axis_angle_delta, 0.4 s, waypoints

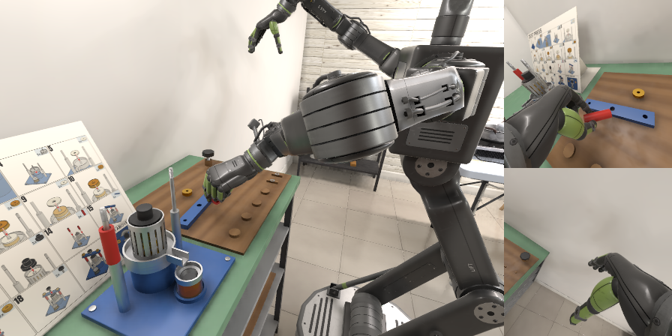R 548 -221 415, 0 0 -100, 100 0 0, 96, tips 15 -12 123, 21 106 124, 4 106 125, -13 107 122, -28 104 102. L 479 306 72, 33 -10 -94, -67 -73 -16, 5, tips 15 -33 124, 16 -60 125, 6 -45 63, -10 -42 56, -22 -42 51. Base. Camera 193 816 416, 32 -85 -41, -93 -37 4

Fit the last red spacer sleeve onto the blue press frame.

right position: 0.0 0.0 0.0
left position: 0.0 -0.3 0.1; rotation: 0.78 0.37 -0.50 16.9; gripper: 0.0; thumb: 0.2 -2.0 -0.7; index: 0.3 2.0 -0.8; middle: 0.0 0.0 0.0; ring: 0.0 0.0 0.0; little: 0.1 0.0 0.0
base: 0.0 0.0 0.0
